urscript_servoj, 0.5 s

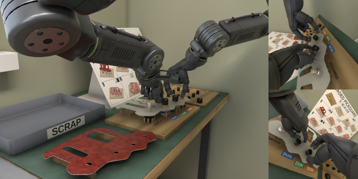R joints 55 40 -92 117 18 -71 79, 444 -80 63, 0 -1 -100, 98 19 0, 33, tips 12 17 104, 20 62 105, 5 62 105, -8 33 55, -18 33 50. L joints 53 35 -92 105 27 -42 30, 450 14 32, 14 2 -99, -55 83 -6, 0, tips 28 -66 79, 25 -97 100, 5 -33 54, -8 -32 50, -19 -32 46. Torso joints 849. Base. Camera -68 461 273, 78 -57 -26, -59 -81 1
servoj([0.9675, 0.6988, -1.6118, 2.0378, 0.3165, -1.2339, 1.3743]) # right
rq_move(152) # right
set_thumb([0.012, 0.017, 0.104]) # right
set_index([0.020, 0.062, 0.105]) # right
set_middle([0.005, 0.062, 0.105]) # right
set_ring([-0.008, 0.033, 0.055]) # right
set_little([-0.018, 0.033, 0.050]) # right
servoj([0.9256, 0.6075, -1.5988, 1.8265, 0.4796, -0.7332, 0.5275]) # left
rq_move(255) # left
set_thumb([0.028, -0.066, 0.079]) # left
set_index([0.025, -0.097, 0.100]) # left
set_middle([0.005, -0.033, 0.054]) # left
set_ring([-0.008, -0.032, 0.050]) # left
set_little([-0.019, -0.032, 0.046]) # left
set_torso([0.849])
set_base([0.000, 0.000, 0.0000])

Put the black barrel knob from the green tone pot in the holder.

servoj([0.9501, 0.6912, -1.6167, 2.0101, 0.2973, -1.2105, 1.3775]) # right
set_thumb([0.013, 0.017, 0.104]) # right
servoj([0.9388, 0.5803, -1.6256, 1.7937, 0.5134, -0.7740, 0.5058]) # left
rq_move(254) # left
set_index([0.024, -0.064, 0.106]) # left
set_ring([-0.008, -0.032, 0.049]) # left
set_little([-0.018, -0.032, 0.046]) # left
set_base([0.000, 0.000, 0.0001])
